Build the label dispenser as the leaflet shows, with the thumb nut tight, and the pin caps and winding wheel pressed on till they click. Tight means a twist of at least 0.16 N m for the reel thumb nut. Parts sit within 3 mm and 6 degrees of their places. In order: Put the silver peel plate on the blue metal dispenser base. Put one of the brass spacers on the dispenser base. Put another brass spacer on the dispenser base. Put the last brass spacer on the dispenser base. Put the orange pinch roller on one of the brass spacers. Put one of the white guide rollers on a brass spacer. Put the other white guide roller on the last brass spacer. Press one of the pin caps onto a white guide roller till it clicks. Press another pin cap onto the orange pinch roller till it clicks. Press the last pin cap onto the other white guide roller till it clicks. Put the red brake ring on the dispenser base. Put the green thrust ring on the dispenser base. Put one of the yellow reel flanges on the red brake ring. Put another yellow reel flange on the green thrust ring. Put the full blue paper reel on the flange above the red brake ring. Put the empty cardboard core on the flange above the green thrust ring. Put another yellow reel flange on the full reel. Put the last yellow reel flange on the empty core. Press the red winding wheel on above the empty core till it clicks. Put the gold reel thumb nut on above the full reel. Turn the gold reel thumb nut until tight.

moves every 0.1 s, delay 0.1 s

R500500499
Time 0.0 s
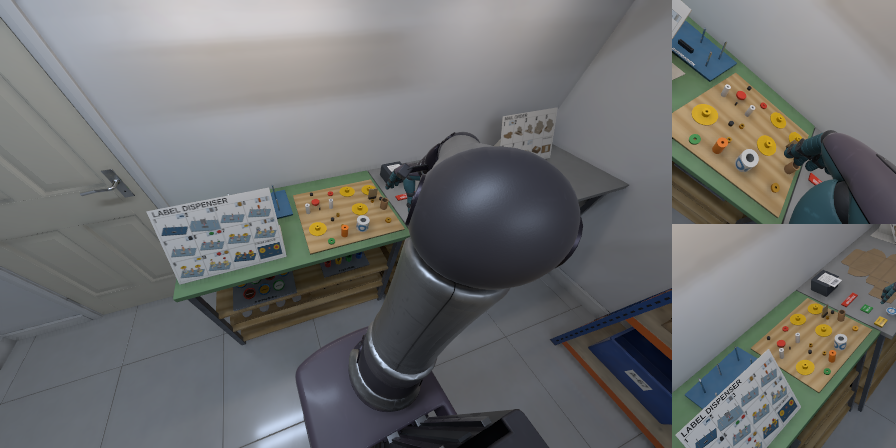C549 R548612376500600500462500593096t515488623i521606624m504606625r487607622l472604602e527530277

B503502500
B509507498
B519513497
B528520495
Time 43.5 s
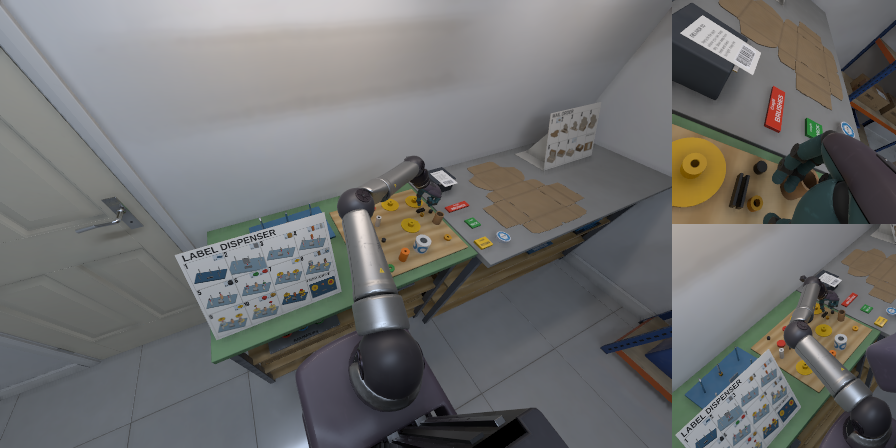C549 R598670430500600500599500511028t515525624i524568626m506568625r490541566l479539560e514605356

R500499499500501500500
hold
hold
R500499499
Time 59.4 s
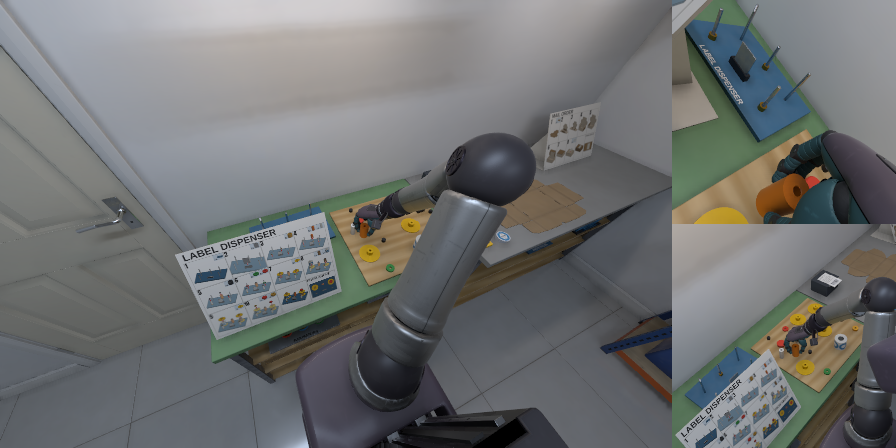C549 R524663387501600500422501562024t515527624i524567625m506566625r490542557l478541551e552546313

R438489521501481501500e474508524
R439488521500480501500e473510525
R438489521500481500500
R439489522500487500500
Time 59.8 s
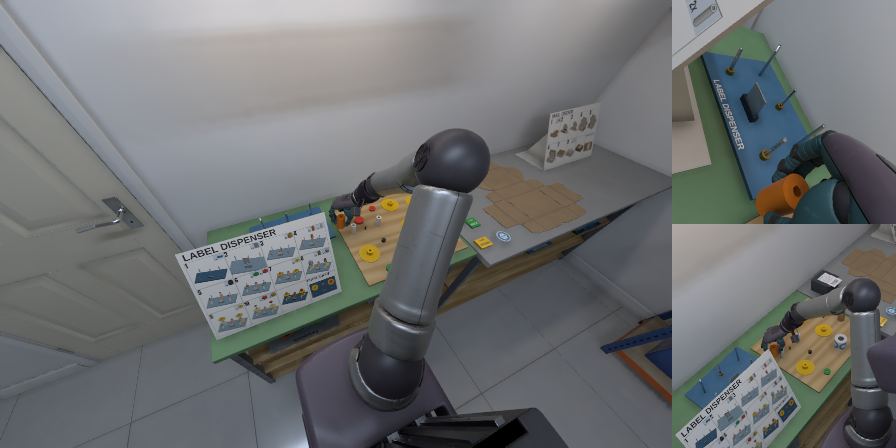C549 R503659395500600500409500542024t515527624i524567625m506566625r490543556l478541551e543548321

R439490522
R439490521
R438492521
R438493522
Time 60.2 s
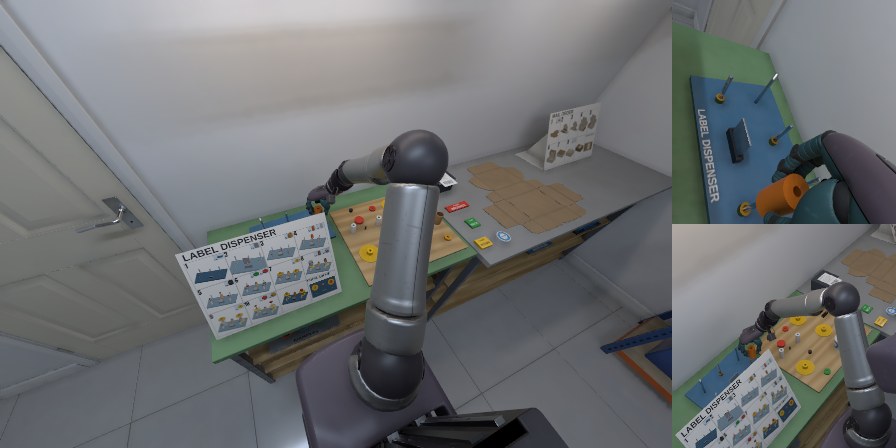C549 R481656403500600499406500534024t515527624i524567625m506566625r490543556l478541551e533552328

R438495522
R439498522
R442502520
R453509516
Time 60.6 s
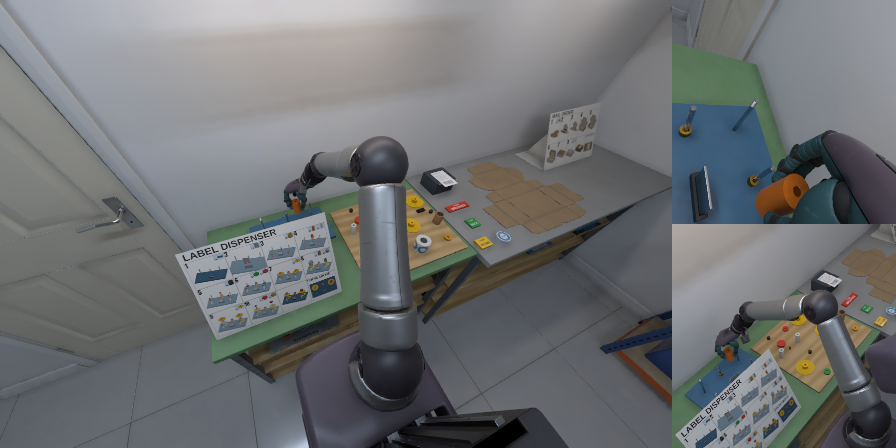C549 R459655411500600499406500534024t515527624i524567625m506566625r490543556l478541551e520558335

R468514511
R484512505
R494506502t500514497m500493497
hold
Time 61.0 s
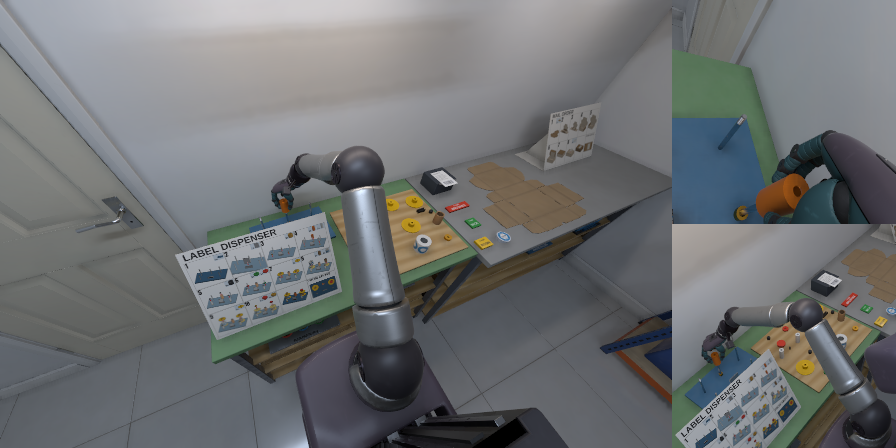C549 R448659414500600500406500534024t515527624i524567625m506566625r490543556l478541551e512565339

hold
R501499499
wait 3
R502499499
hold
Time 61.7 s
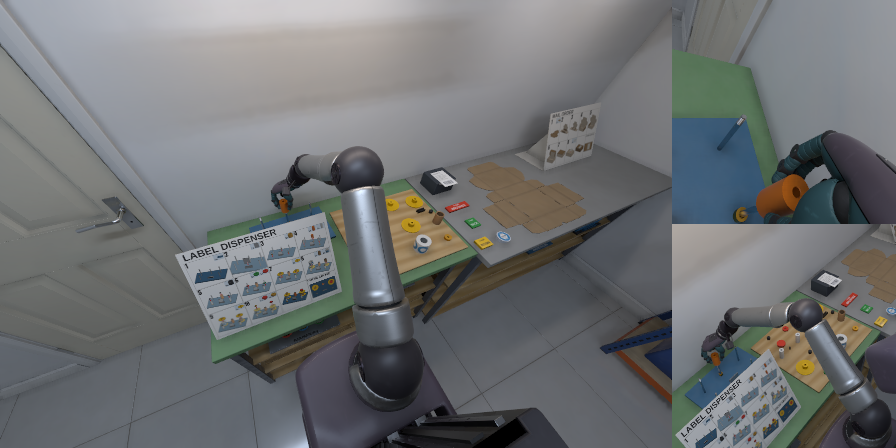C549 R448659415500600500406500534024t515526624i524566625m506566625r490543556l478541551e511565340

hold
hold
R500513500
R500527500499500500500
R500539500
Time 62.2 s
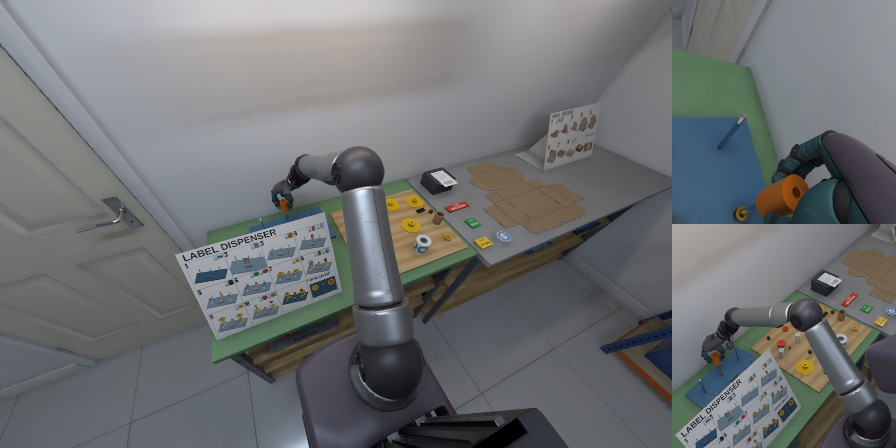C549 R448660415500600500406500534024t515526624i524566625m506566625r490543556l478541551e511566340

R501541500
R501536499
R501528499
R501516499
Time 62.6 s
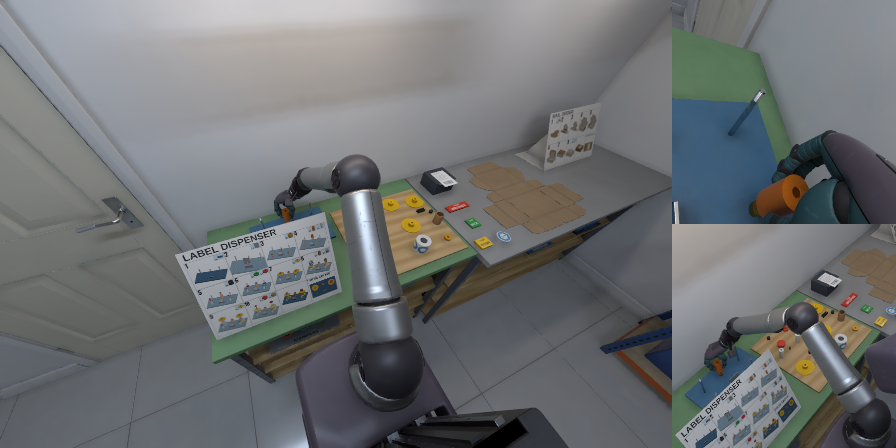C549 R448674415500600499406501534024t515526624i524566625m506566625r490543556l478541551e511573345

hold
R501501500
hold
hold
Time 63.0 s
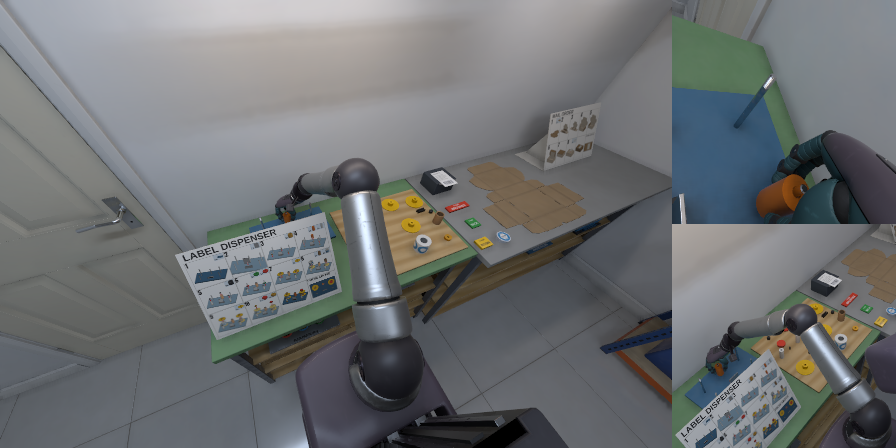C549 R448678415500600499406500534024t515526624i524566625m506566625r490543556l478541551e512576346

Rt501511497i499494498m500495498
Rt500504499i500498499m500498499
Rt500499500i500501500m500501500
Rt500497500i500503500m500503500
Rt500495500i500505500m500505500
hold
Rt500498500r500498502l500499501
